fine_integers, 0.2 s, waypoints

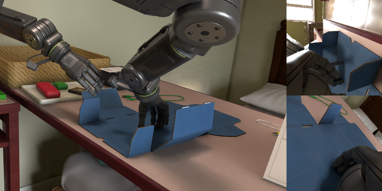R 515 -20 815, 0 1 -100, 93 37 1, 61, tips 12 2 105, 17 76 106, 3 76 105, -10 77 102, -24 78 91. L 402 110 897, 68 -3 -74, 5 100 0, 31, tips 12 -18 105, 18 -61 105, 3 -61 105, -10 -62 102, -23 -64 92. Base. Camera -1 -614 1124, 61 74 -27, 79 -61 10
51471,-1973,81464,-17570,-26043,-119,6144,1212,205,10489,1744,7635,10567,268,7583,10490,-1045,7691,10244,-2359,7783,9072,40231,11022,89654,580,23981,-239,3056,1234,-1784,10472,1773,-6115,10542,294,-6084,10526,-1039,-6161,10225,-2292,-6360,9154,0,0,0

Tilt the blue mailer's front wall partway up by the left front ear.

51365,-2053,80406,-17532,-26036,-58,4656,1289,919,10484,1744,7173,10536,352,7403,10484,-1070,7643,10218,-2348,7803,9105,40106,11050,89043,603,23585,-220,3073,1224,-1788,10475,1771,-6132,10545,389,-6001,10432,-1041,-6150,10224,-2286,-6346,9154,-23,-39,0
